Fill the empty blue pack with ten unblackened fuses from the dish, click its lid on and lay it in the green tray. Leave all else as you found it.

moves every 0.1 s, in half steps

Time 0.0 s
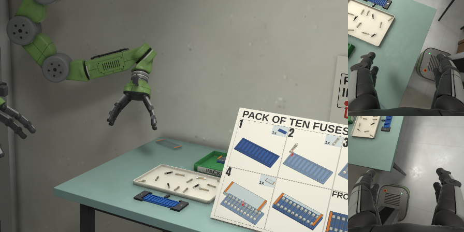C516 R403613560557582496473513405126t518426647i518574647m482574647r482426647e347593630 L474623654491581442401498513126t518574647i518426647m482426647r482574647e405586691

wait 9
R497500498 L501498498t500499500i500501500m500501500r500499500
R492500487 L508488489504502498500t500494500i500506500m500506500r500494500
R488498473e518498483 L522476477508506496500t500488500i500512500m500512500r500488500e511498498
R482498461 L537462465512510494500t500489500i500512500m500512500r500488500
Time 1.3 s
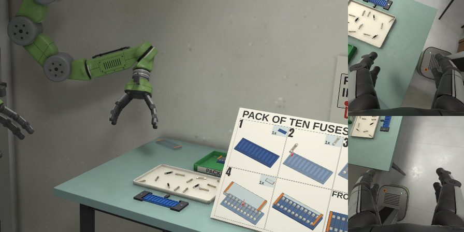C516 R402613558557582496473513405126t518426647i518574647m482574647r482426647e349593628 L476621652491583444401499515119t518568647i518432647m482432647r482568647e407585691

R478500456 L545454457515512494500t500491500i500511500m500511500r500489500
R480502460 L553448453516512495500t500494500i500511500m500511500r500489500
R484500468 L556444452518512493500t500495500i500511500m500511500r500489500
R490498483 L554446458516512495500t500495500i500511500m500511500r500489500
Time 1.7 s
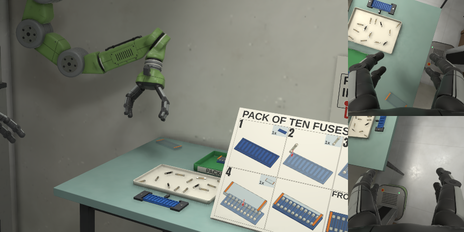C516 R398614550557582496473514405126t518426647i518574647m482574647r482426647e353593622 L487611643490589455403501523095t518557647i518446647m482446647r482554647e422578686

R495498494 L548450463514510495500t500493500i500511498m500511498r500489498
L541460473510508497500t500492499i500511493m500511493r500489493
L529470482508506499500t500491499i500512488m500512488r500488488
L514482491t500491498i500512486m500512486r500488486
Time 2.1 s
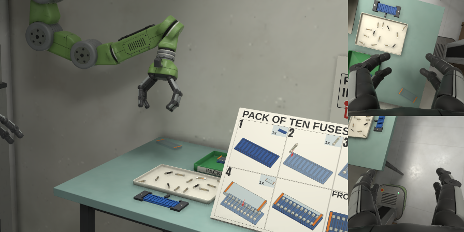C516 R398613549557582496473513405126t518426647i518574647m482574647r482426647e353594621 L496603637488592463405499530071t518548646i518461641m482461641r482539641e434570680

L504492498501500498500t500491494i500511490m500511490r500489490
Lt500491491i500511495m500511495r500489495
Lt500490488i500510498m500510498r500490498
Lt500489489i500512499m500512499r500488499
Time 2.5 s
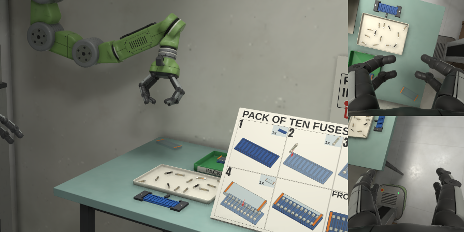C516 R398613549557582496473513405126t518426647i518574647m482574647r482426647e353594621 L497602636489593464405500530045t518536637i518474631m482474631r482526631e434569680

Lt500491494i500511500m500511500r500489500
Lt500493497i500505500m500505500r500495500
L497498500t500495499i500504500m500504500r500496500
Lt500495500
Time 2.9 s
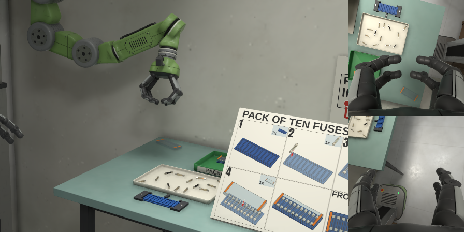C516 R398613549556582496473513405126t518426647i518574647m482574647r482426647e353594621 L497602636489593464405500530027t518527631i518483631m482483631r482517631e434569680

Lt500492500
hold
Lt500493500
Lt500499500
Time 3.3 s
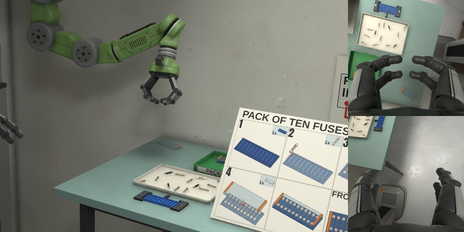C516 R398613549556582496473513405126t518426647i518574647m482574647r482426647e353594621 L497602636489593464405500530017t518518631i518485631m482485631r482515630e434569680

Lt500497498i500506497m500506497r500494497 B503502495
Lt500500499i500501500m500501500r500499500 B513506482
Lt500496499i500505498m500505498r500495498 B528512464
Lt500498501i500497501m500497501r500503501 B540517449
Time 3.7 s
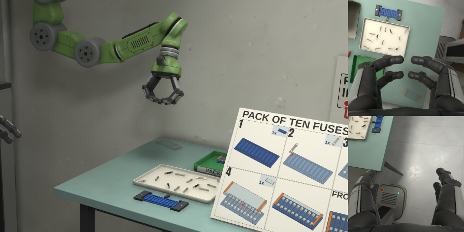C516 R396613547557582493469514406126t518426647i518574647m482574647r482426647e357594621 L499601630488593464406501534012t518516630i518488629m482488629r482512629e441569676

B548521440
Lt500500501 B549521438
B544519444
B533514456
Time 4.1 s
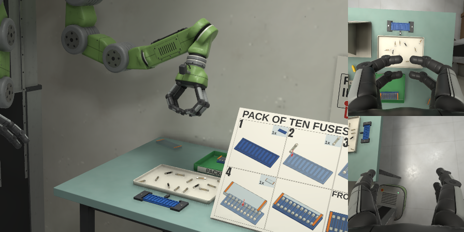C516 R401613541554583485455513412126t518426647i518574647m482574647r482426647e372594621 L516603607481593467412499548012t518514630i518486630m482486630r482514630e464569661

L483492502i500500501m500500501r500500501 B519508474
hold
hold
hold
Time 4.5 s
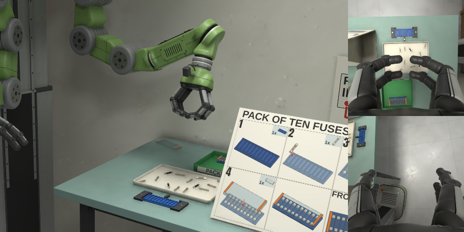C516 R400614539553582481449513415126t518426647i518574647m482574647r482426647e377593620 L518602597480593468416500554013t518514631i518485631m482485631r482515631e469569656

hold
hold
hold
hold
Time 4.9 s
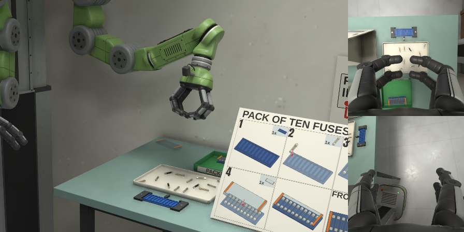C516 R400613539553582481449513415126t518426647i518574647m482574647r482426647e376594620 L519602597480593468416500554013t518514631i518485631m482485631r482515631e469569656

hold
hold
hold
R499500502 L499500502
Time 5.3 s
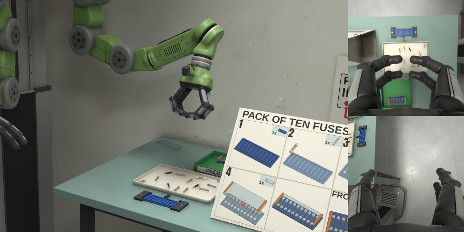C516 R400613539554582481449513415126t518426647i518574647m482574647r482426647e376594620 L518602598480593468416500554013t518514631i518485631m482485631r482515631e469569656

R500508500e498508499 L500508500e501508498
R500522500e498524499 L500522500e501522498
R500538500e500538500 L499538502e500538500
R499550502e500544503 L499550502e500548500
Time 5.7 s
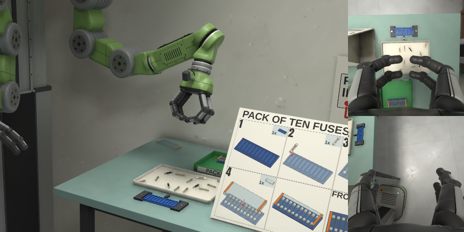C516 R400618539553582481449513415126t518426647i518574647m482574647r482426647e376598620 L518607597480593468416500554013t518514631i518485631m482485631r482515631e469574656

R498556503e499548504 L497554500e500552500
R498552503e500548503 L497550500e500550500
R499546502e500548500 L499546502e500548500
R500544500e500546497 L499544502e500546500
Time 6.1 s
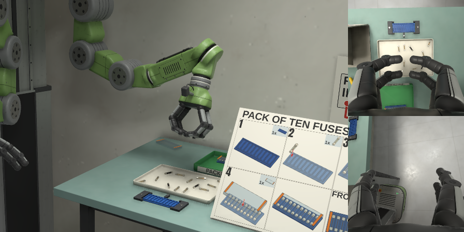C516 R400628539553582481449513415126t518426647i518574647m482574647r482426647e376607621 L518616597480593468416500553013t518514631i518485631m482485631r482515631e469584656

R500544500e500546497 L499544502e500546500
R497544500e500544500 L499544502e500544500
R497538500e500544497 L499538502e501542498
R499526502e499538494 L499524502e501532498
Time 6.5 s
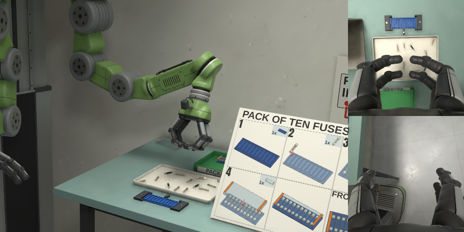C516 R400638539553582481449513415126t518426647i518574647m482574647r482426647e376617621 L518627597480593468416500554013t518514631i518485631m482485631r482515631e469593656

R499510502 L497508500
hold
hold
hold
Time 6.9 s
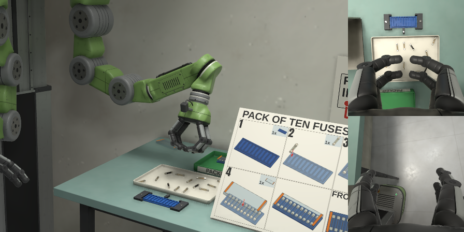C516 R400639539553582481449513415126t518426647i518574647m482574647r482426647e376619620 L518628597480593468416500554013t518514631i518485631m482485631r482515631e469595656

hold
L498518499497500500500
L497538498496500499500
L497554498496502499500
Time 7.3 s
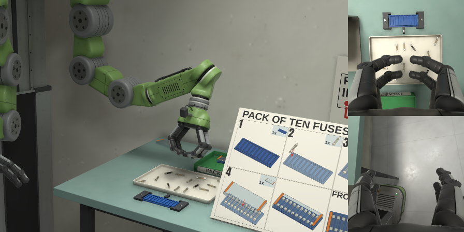C516 R400639539553582481449513415126t518426647i518574647m482574647r482426647e376619620 L518632597480592467416501554013t518514631i518485631m482485631r482515631e469598657

L500558497
L502552497503500500500
L502540497506500499500
L501522498
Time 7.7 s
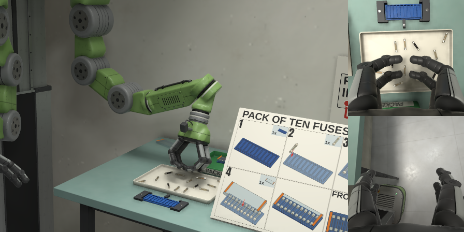C516 R400639539553582481449513415126t518426647i518574647m482574647r482426647e376619620 L518643596479593469416499554013t518514631i518485631m482485631r482515631e468602656

hold
L499498502
hold
hold
hold
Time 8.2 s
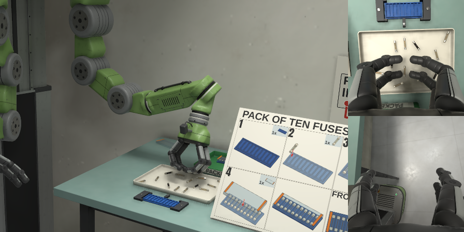C516 R400639539553582481449513415126t518426647i518574647m482574647r482426647e376619620 L518643596479593469416500554013t518514631i518485631m482485631r482515631e468603656

L502512501
L503526502500502500500
L502530504
L500524503
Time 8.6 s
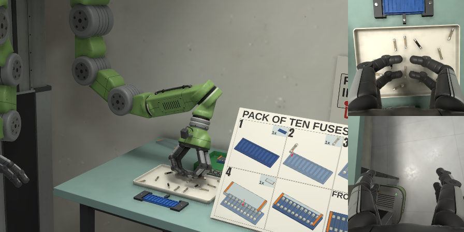C516 R400639539553582481449513415126t518426647i518574647m482574647r482426647e376619620 L519648596479593469417499555013t518514631i518485631m482485631r482515631e468604656

L499518502
L499512502
hold
hold
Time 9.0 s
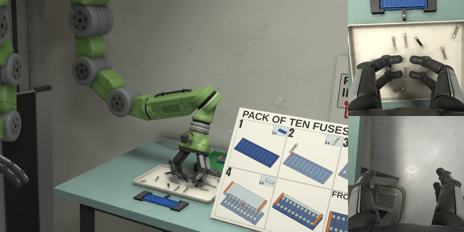C516 R400639539553582481449513415126t518426647i518574647m482574647r482426647e376619620 L519650596479593469416500555013t518514631i518485631m482485631r482515631e468605657

L497500500
hold
hold
L499502502
L499506502
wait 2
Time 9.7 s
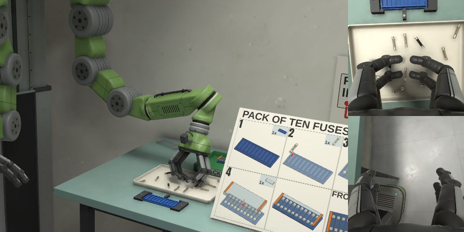C516 R400639539553582481449513415126t518426647i518574647m482574647r482426647e376619620 L519651596480593469416500555013t518514631i518485631m482486630r482515630e468606657

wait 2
Lt500497500i500503500m500502500r500497500
Lt500495500i500505500m500505500r500495500
Li500505500
Lt500496500i500505500r500496501
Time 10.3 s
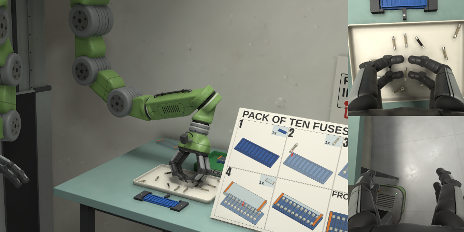C516 R400639539553582481449513415126t518426647i518574647m482574647r482426647e376619620 L519651596480593469416500555006t518511631i518488631m482488630r482512630e468606656

Lt500496500i500505500m500504501r500496501
Li500505500m500504501r500496501
Lt500496500i500504500m500504501r500495501
L499504502m500505500r500495500
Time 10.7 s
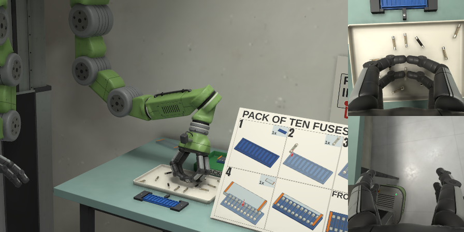C516 R400639539553582481449513415126t518426647i518574647m482574647r482426647e376619620 L519651596480593469416500555000t518507631i518493632m482492631r482509631e468605657

Lt500499499i500503498m500502499r500498499
L499496502t500499498i500504497m500503498r500497498
L499488502
L499480502r500497498
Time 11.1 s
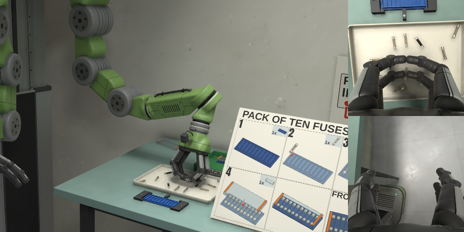C516 R400639539553582481449513415126t518426647i518574647m482574647r482426647e376619620 L519650596479593469416500555000t518507631i518494631m482492631r482509631e468605656

L499476502
L496474502
L499476502e505498496
L499484502
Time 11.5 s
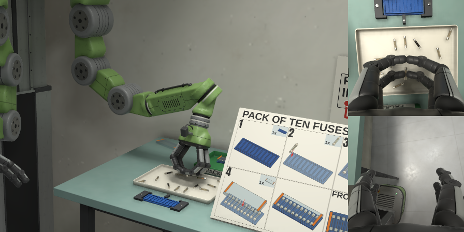C516 R400639539553582481449513415126t518426647i518574647m482574647r482426647e376619620 L519645597479593469416500555000t518507630i518494631m482492631r482509631e469604656

hold
hold
hold
L484492485497500500500
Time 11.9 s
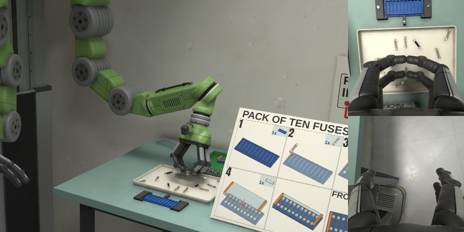C516 R400639539553582481449513415126t518426647i518574647m482574647r482426647e376620620 L519644597479593469416500555000t518507630i518494631m482492631r482509631e469604656

L468484466494500501500t500499499
L451482445493498502500i500503498
L439482434492496504500
L431488425492496504500t500499499
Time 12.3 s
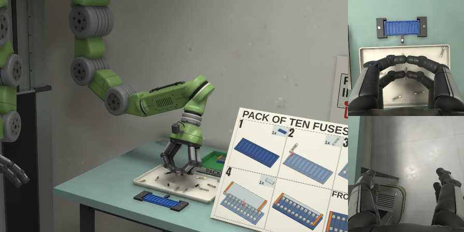C516 R400639539553582481449513415126t518426647i518574647m482574647r482426647e376620620 L510641587478591465416501554000t518507630i518494631m482492631r482509631e465604654

L428492420491498506500
L426498419491498506500
L428500420491496506500
L432504424490496507500
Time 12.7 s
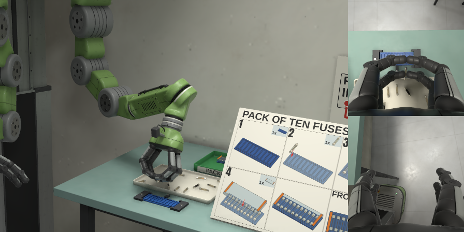C516 R400639539553582481449513415126t518426647i518574647m482574647r482426647e376620620 L497640572476589460415501552000t518507630i518494630m482492631r482509631e460605650

L441508433490496507500
Re500498500 L453512447491496506500e488516486
L465512461492496504500
L480508480
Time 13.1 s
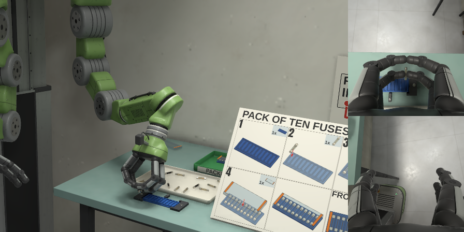C516 R400639539553582481449514415126t518426647i518574647m482574647r482426647e376620620 L486642558474585455413500550000t518507630i518494630m482492631r482509631e458607647

hold
hold
hold
hold
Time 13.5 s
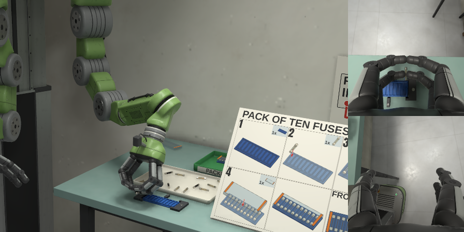C516 R400639539553582481449513415126t518426647i518574647m482574647r482426647e376620620 L484643557473584453413500549000t518507630i518494630m482492631r482509631e457607647

hold
hold
Lt500499499
hold
L500498500
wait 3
L512506524
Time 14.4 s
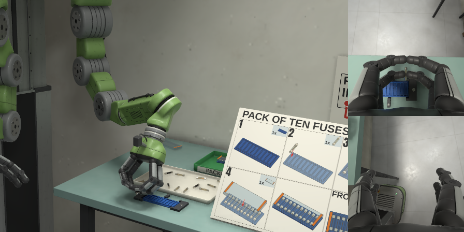C516 R400639539553582481449513415126t518426647i518574647m482574647r482426647e376620620 L484643556473584453413500549000t518507630i518494630m482492631r482509631e458607647

L525514544
L527516548500498500500
L519514537
L512514521
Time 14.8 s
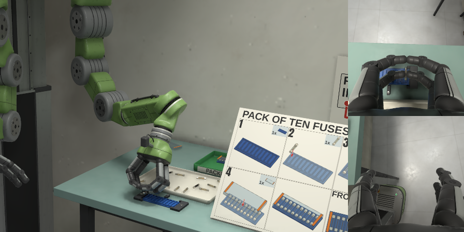C516 R400639539553582481449513415126t518426647i518574647m482574647r482426647e376620620 L489646564474584453413500549000t518507630i518494630m482492631r482509631e457609652

L504514508
L499510502
L499506502
L501502506
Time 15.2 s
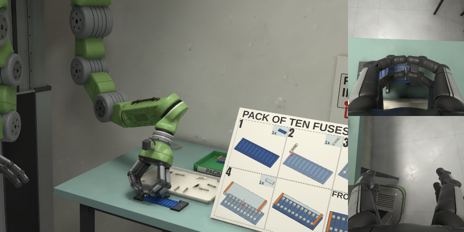C516 R400639539553582481449513415126t518426647i518574647m482574647r482426647e376620620 L490649565474584453413500549000t518507630i518494630m482492631r482509631e457610652

L504500508
L504500508
L502500507
Lt500501500i500499499m500501498r500499498
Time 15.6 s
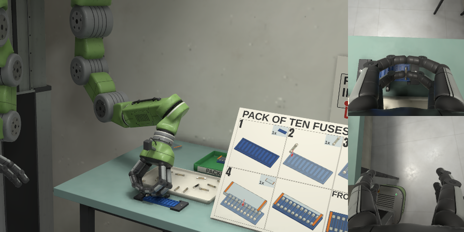C516 R400639539553582481449513415126t518426647i518574647m482574647r482426647e376620620 L491649566474584453413500549000t518507630i518494630m482492631r482509631e457610653

L499498502t500505500i500494500m500497499r500503499
Lt500507501i500491501m500494500r500506500
Li500492501
hold
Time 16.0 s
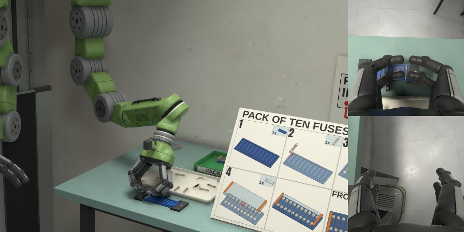C516 R400639539553582481449513415126t518426647i518574647m482574647r482426647e376620620 L491649567474584453413500549010t518514631i518487631m482487631r482513630e457610653

Lt500501500i500498500
hold
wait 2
L499490502
L501478506
